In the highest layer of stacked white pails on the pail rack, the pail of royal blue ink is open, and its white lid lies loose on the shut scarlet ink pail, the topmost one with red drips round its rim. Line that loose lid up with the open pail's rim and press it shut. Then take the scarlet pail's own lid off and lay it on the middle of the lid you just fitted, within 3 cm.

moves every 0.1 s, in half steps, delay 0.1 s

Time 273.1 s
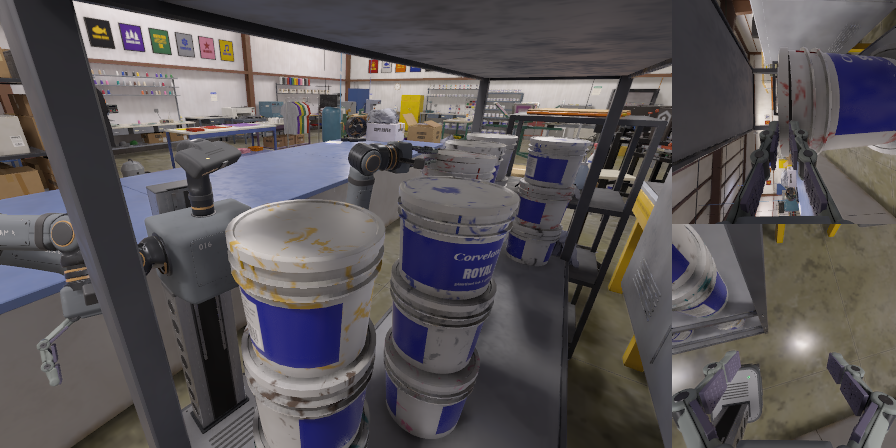C523 R406605344519589459423488437106e314564382 L567538469585505552496600496012e503613454

L492486501
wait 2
L494486501
hold
L494484501
hold
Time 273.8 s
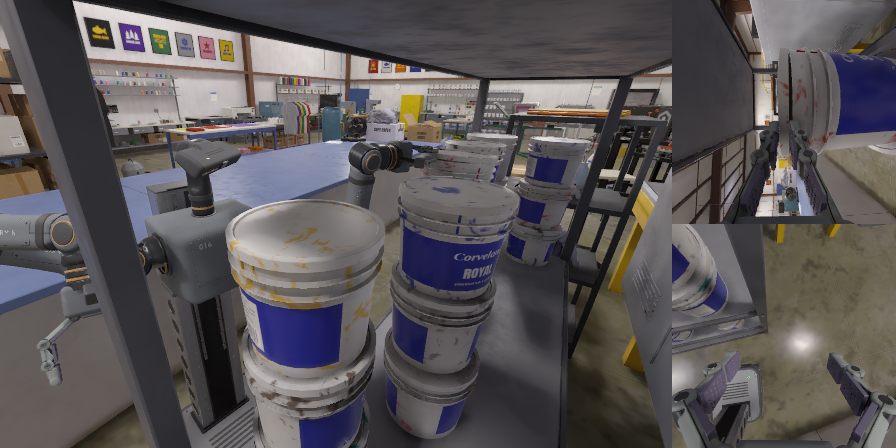C523 R406605344519589459423488437106e314564382 L567537469585505552496600496012e503612453

hold
L492486501
hold
L492486501
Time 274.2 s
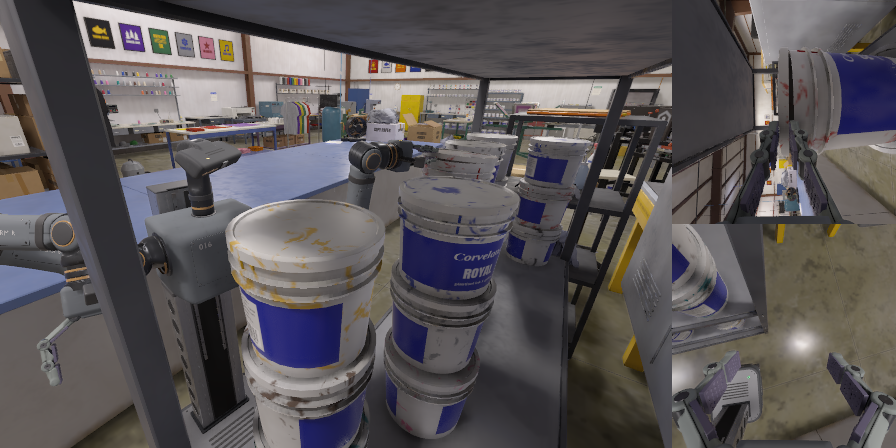C523 R406605344520589459423488437106e314564382 L567536469586504552497600497012e503612453

hold
L504502501
hold
hold
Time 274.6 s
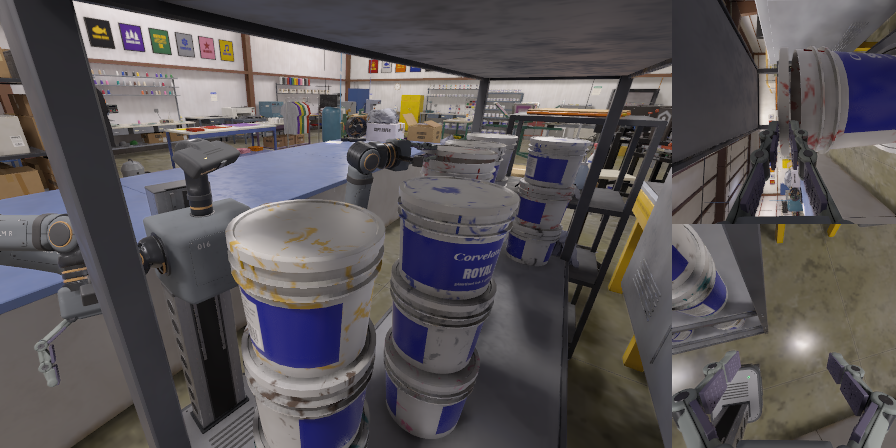C523 R405605344520589459423488437106e314563382 L567535468586502552499600499012e503612453

hold
hold
hold
L500498502
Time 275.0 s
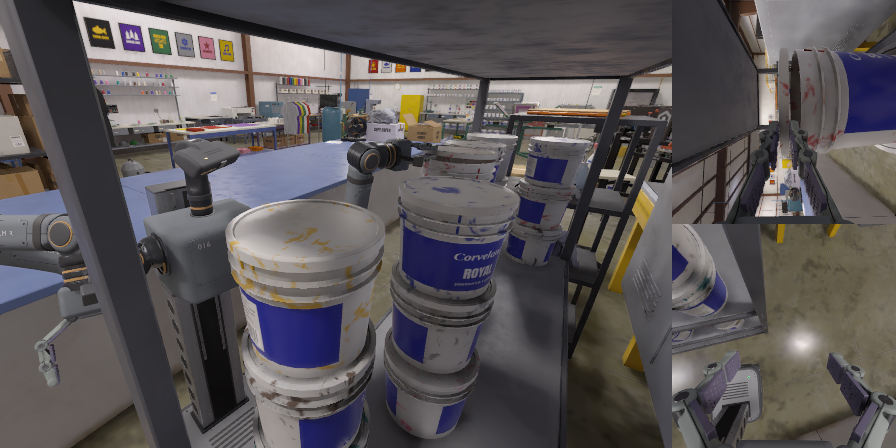C523 R405605344520589459423488437106e314563382 L566535469586502552499600498012e503612453

hold
L498496502
hold
hold
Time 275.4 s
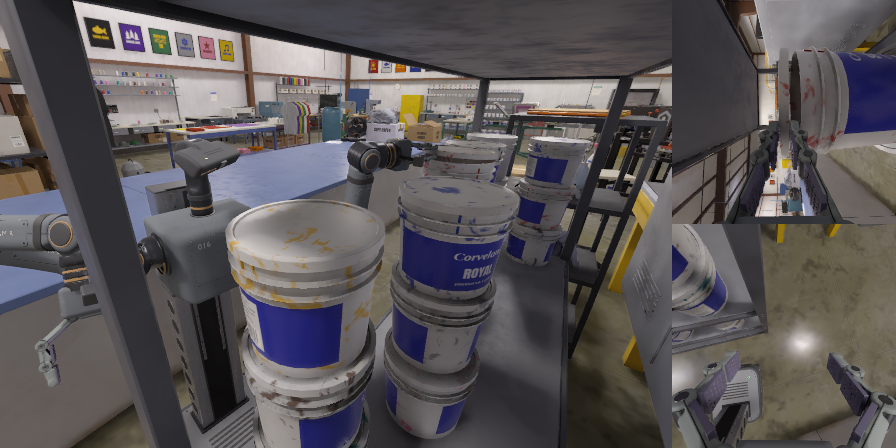C523 R405605344520589459423488437106e314563382 L566535468586502552498600498012e503612453

hold
L496482497500502500500
L491468491500508500500
L482466475500516498500
L472478459500526498500
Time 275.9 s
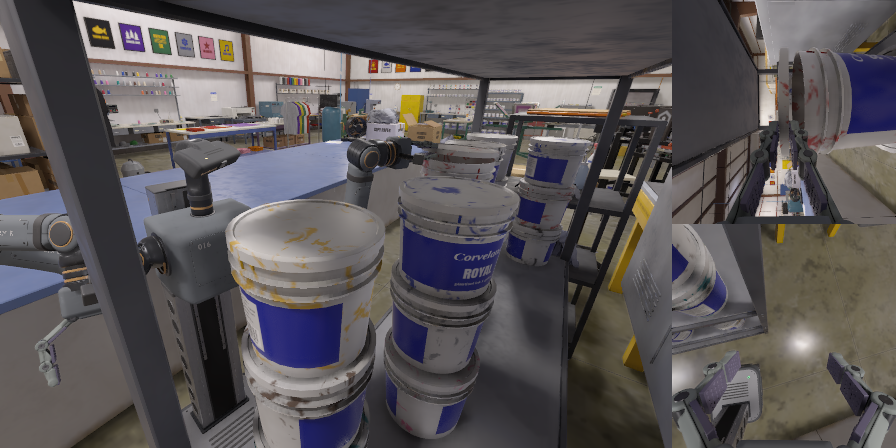C523 R405605344520589459423488437106e314563382 L566533468586502551498600499012e503610452

L462490442501536496500
L456496431500542498500
L451498424500546498500
L449498421500548498500
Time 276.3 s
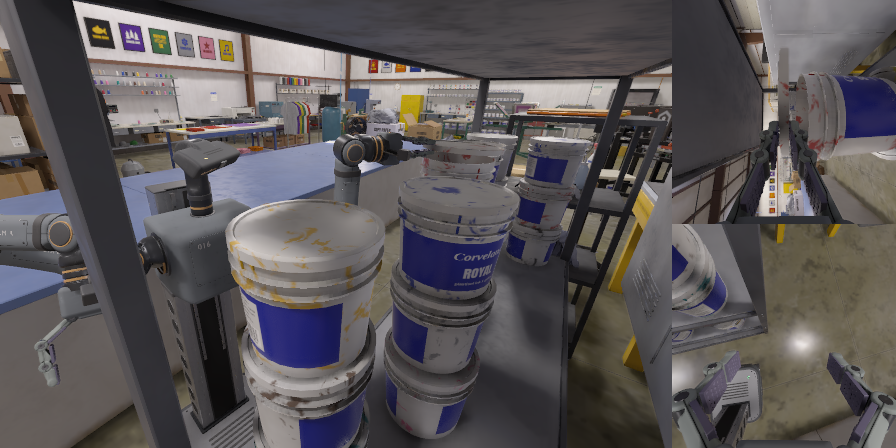C523 R405605344520589459423488437106e314563382 L561531458594501534499600499012e499610447

L450498419500548498500
L450498419498548498500
L450500419498548498500
L448500419500550498500
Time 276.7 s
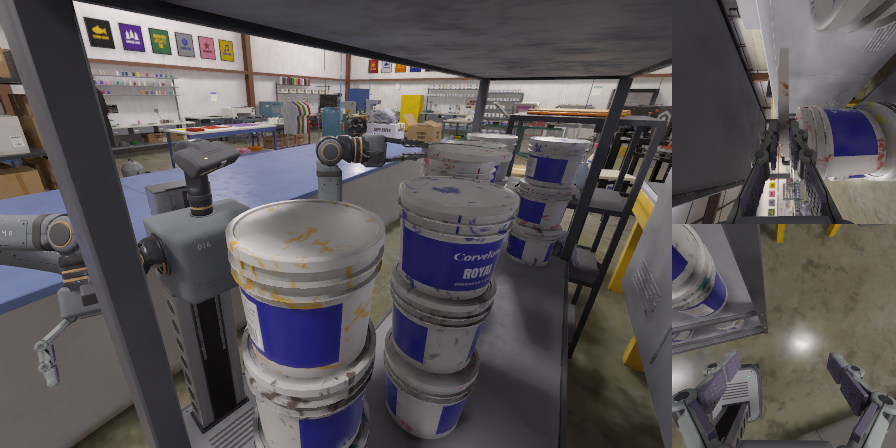C523 R405605344520589459423488437106e314563383 L552530444600500507500600499012e493611441

L448498419500550498500
L448498419500550498500
L448498419500550498500
L447500421500548498500
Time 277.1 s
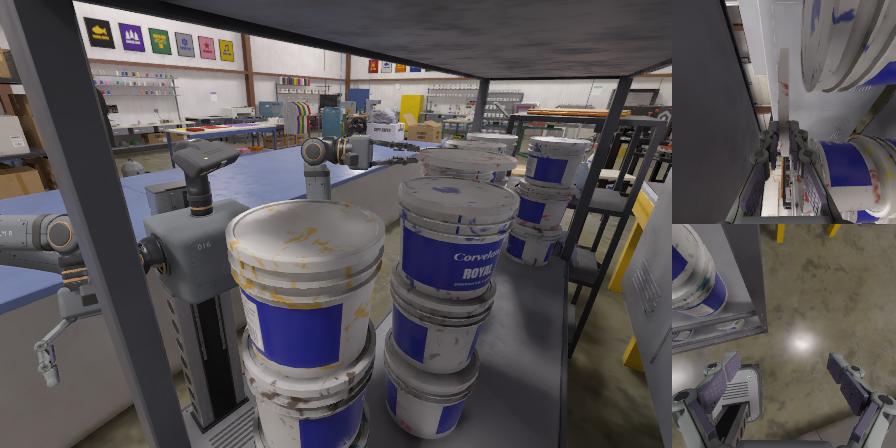C523 R405605344520589459423488437106e314563382 L543530430598498478501600499012e487612437

L451500426500546498500
L455502435500542498500
L467512448498532500500
L479526464498524500500
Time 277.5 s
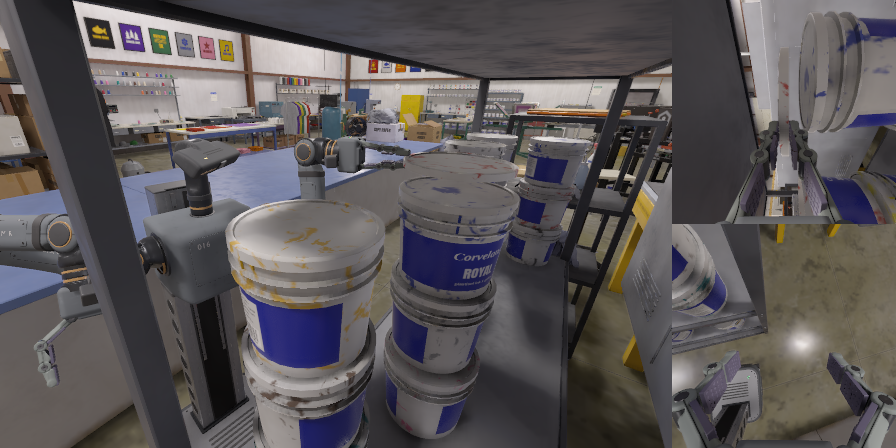C523 R405605344520589459423488437106e314563382 L535530416588497453503600499012e485612435

L491536480
L499538492
L504528499
L506518499
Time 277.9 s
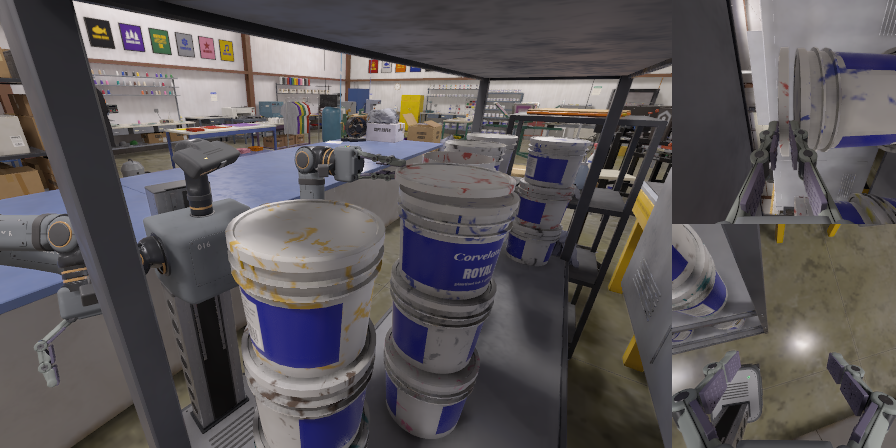C523 R405605344520589459423488437106e314563382 L532536411583496444503600498012e482618435

L508508499
hold
L508502499
hold
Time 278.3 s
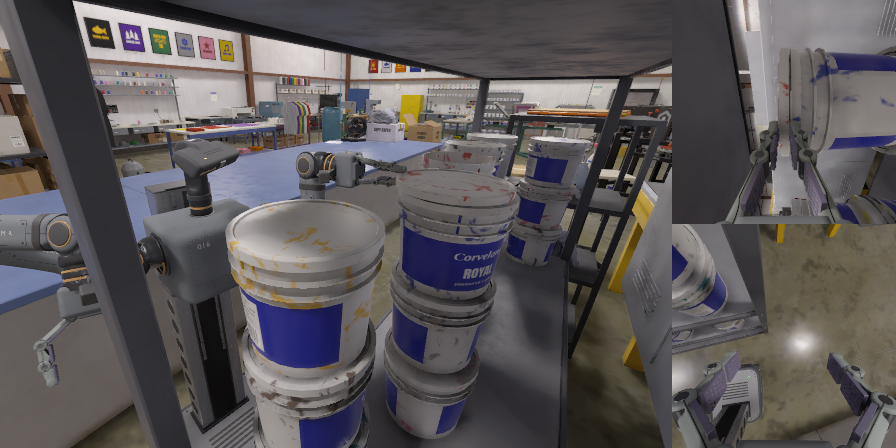C523 R405605344520589459423488437106e314563382 L533538410583497444503600498012e482620436

L506502501
hold
hold
L508502503
L507504505502500500515
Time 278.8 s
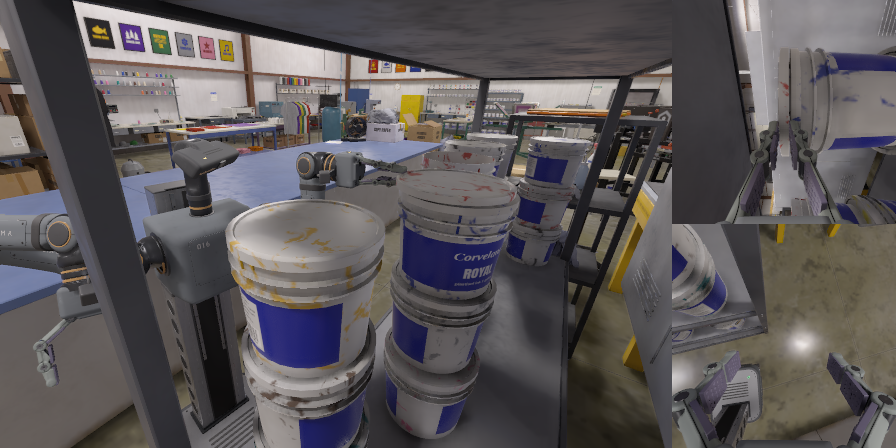C523 R405605344520589459423488437106e315563383 L533538410583496444503600498012e482621436

hold
hold
hold
hold
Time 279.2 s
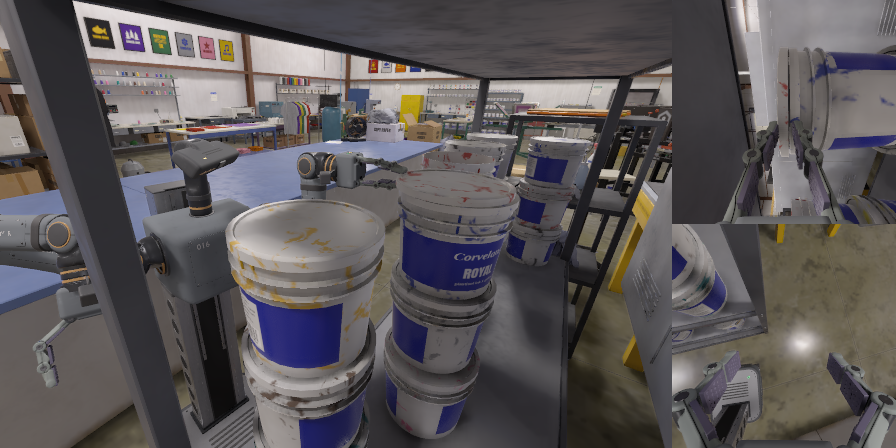C523 R405605343520589459423488437106e315563383 L534538410583497444503600498026e483621437

L503498505
L497496506
L486498514
L472498524
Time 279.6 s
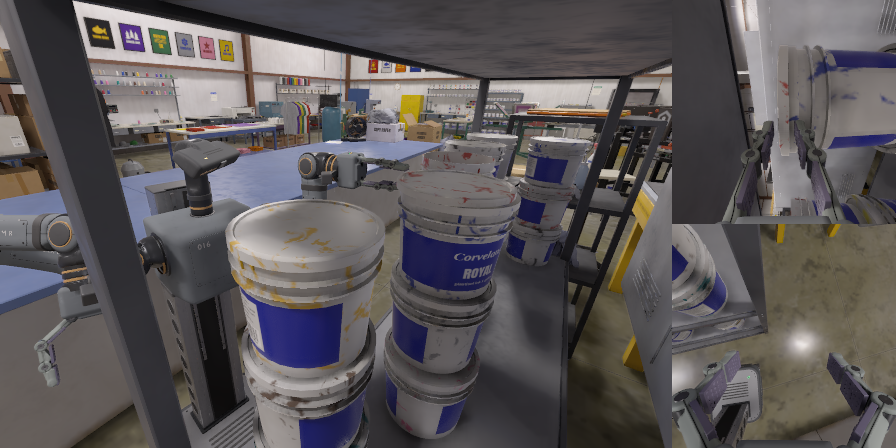C523 R405605344520589459423488437106e314563383 L534539411583497444503600499027e483621437

L459490532500500502500
L452480537
L445472540501500504500
L445470542
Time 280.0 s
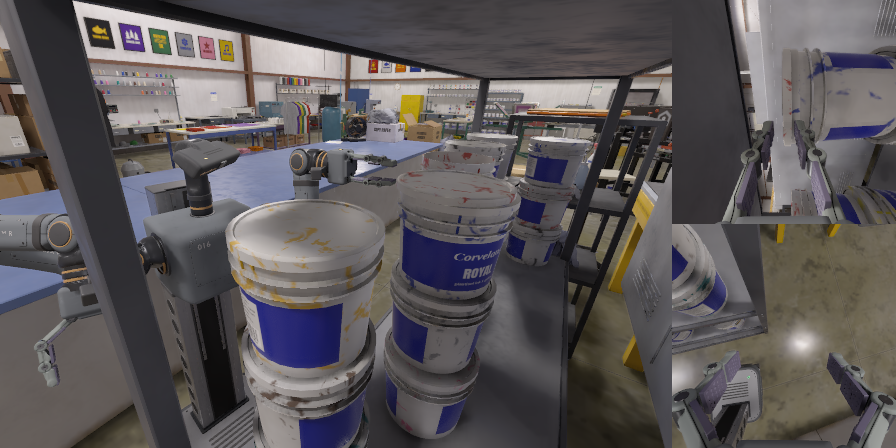C523 R405605344520589459423488437106e314563382 L527537415583497444502600499027e480619434

L452472537501500504500
L463480529
L479488517502500502500
hold
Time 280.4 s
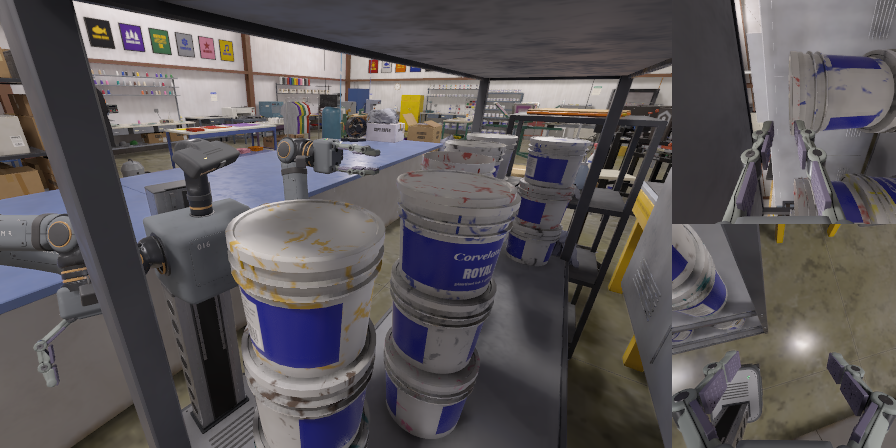C523 R405605344520589459423488437106e314563382 L519533421583499444500600499027e476611430

hold
L501498504
hold
hold
L511504496498500500495
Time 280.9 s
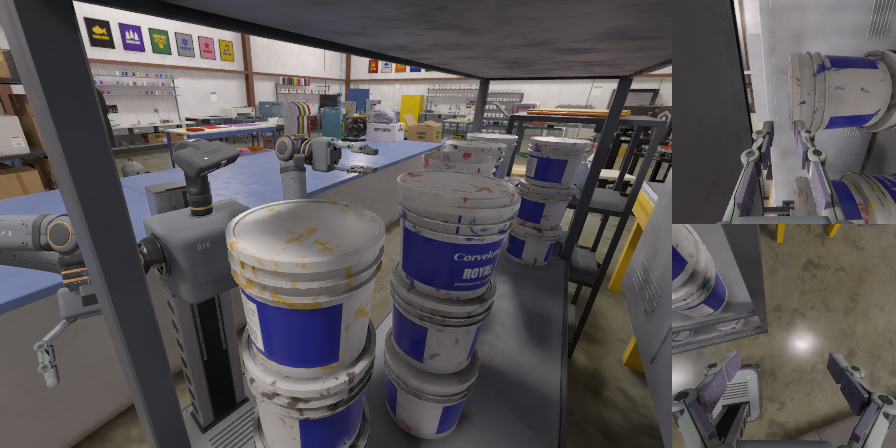C523 R405605344520589459423488437106e314563382 L519532421583500444500600500027e476609430

L524510488498500498500
L542518476
L553522470499500496500
L553522470
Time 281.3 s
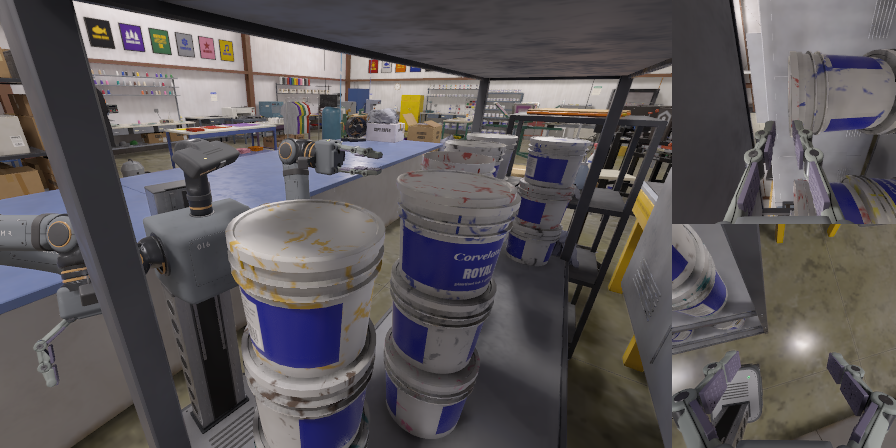C523 R405605344520589459423488437106e314563382 L522534419583499444501600499022e477612431

L547520473497500495500
L538512477
L533504481
L526500486
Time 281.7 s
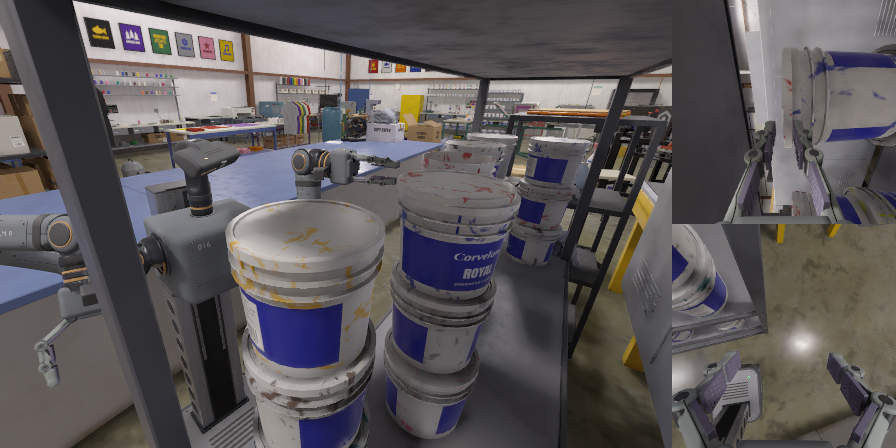C523 R405605344520589459423488437106e314563382 L531538413583497444503600498022e481619435

L520498491500500500500
hold
hold
hold
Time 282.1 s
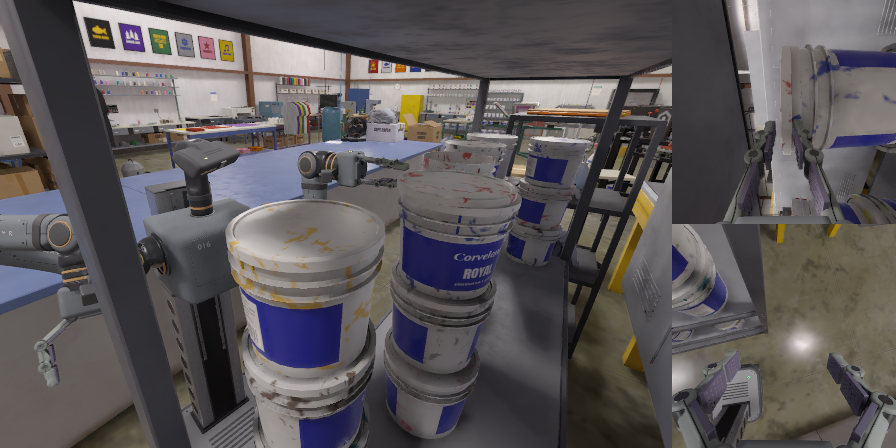C523 R405605344520589459423488437106e314563382 L534538411583497444503600498022e484620437

hold
L497500504502500502500
L493502505503500505478
hold
L493500505
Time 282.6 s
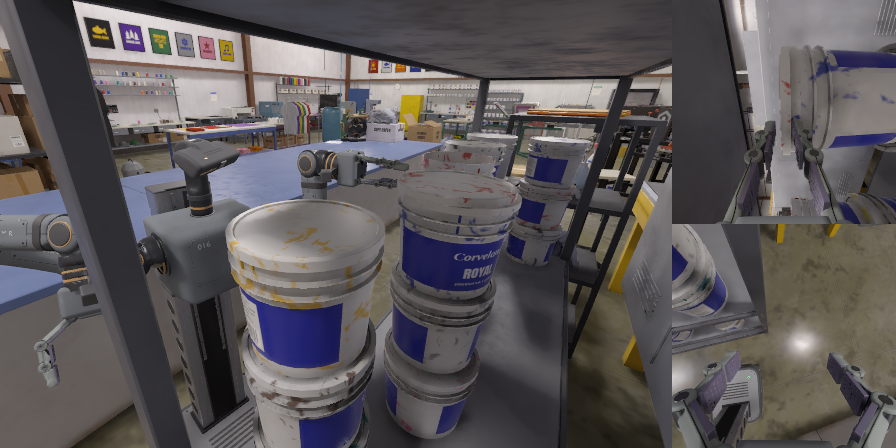C523 R405605344520589459423488437106e314563382 L534538411583499444501600500022e484619437

L495498503500500502500
hold
hold
L501500504
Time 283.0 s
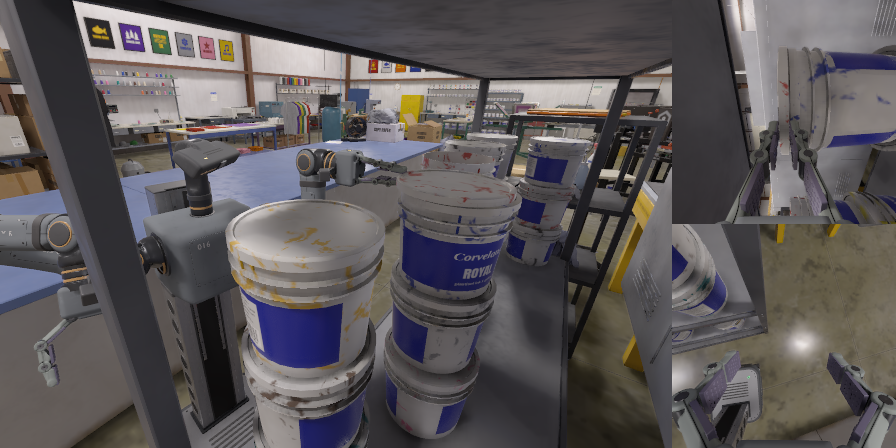C523 R405605344520589459423488437106e314563382 L533538411583500444500600500012e483618436

hold
hold
hold
hold
hold
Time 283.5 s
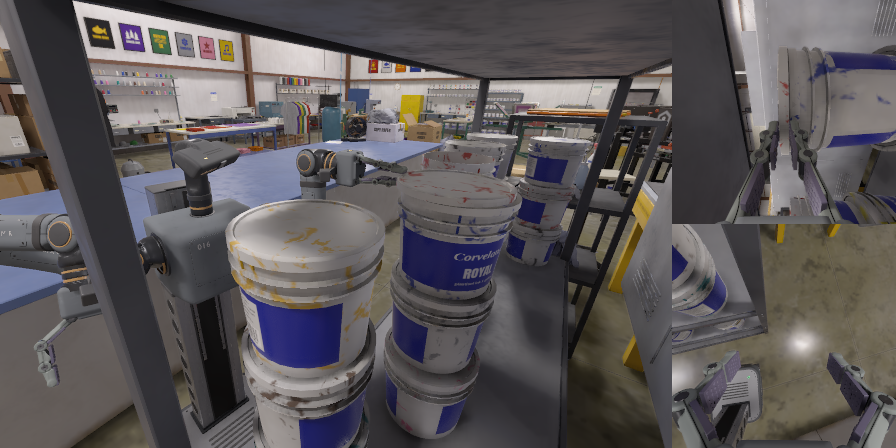C523 R405605344520589459423488437106e314563382 L533538411583500444500600500012e483619436

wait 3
L501480508
L502462510500498500500
L509456524500490500500
L517466537500482500500
L528482555500472500500
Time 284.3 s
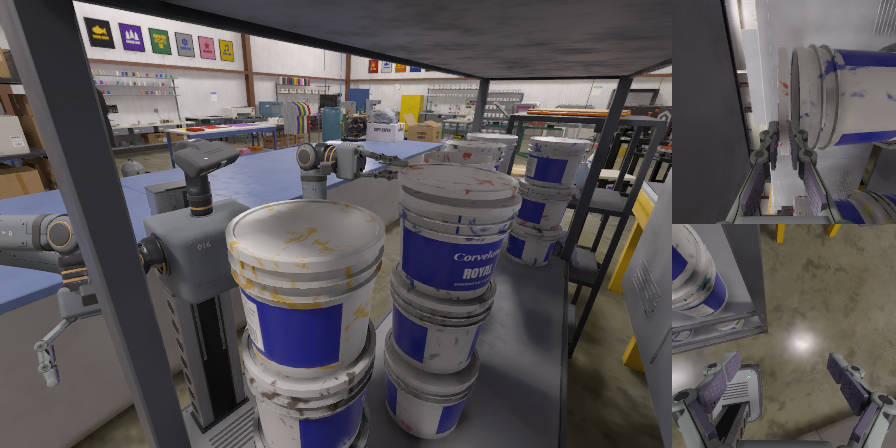C523 R405605344520589459423488437106e314563382 L534534412584500445500600500012e485614436

L538492569500464500500
L545498578500458498500
L548498582500454498500
L548498584500452500500
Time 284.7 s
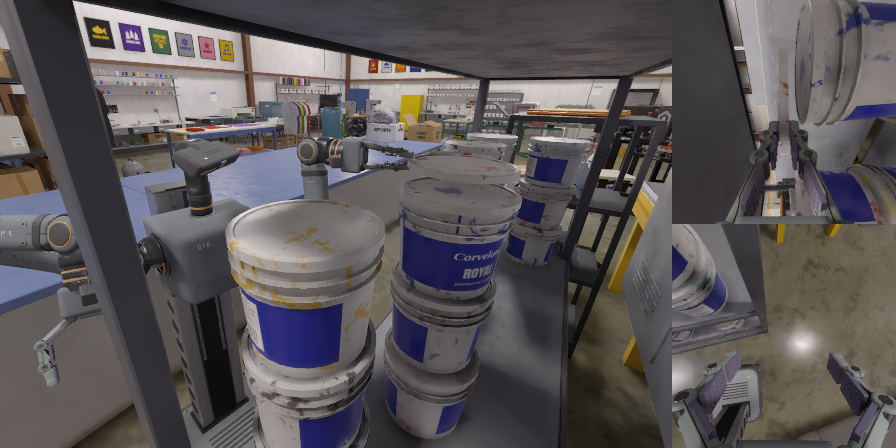C523 R405605344520589459423488437106e314563382 L539532422592500462500600500012e487612437

L548498584498452500500
L546498584498452500500
L546500584500454500500
L546500584500454500500
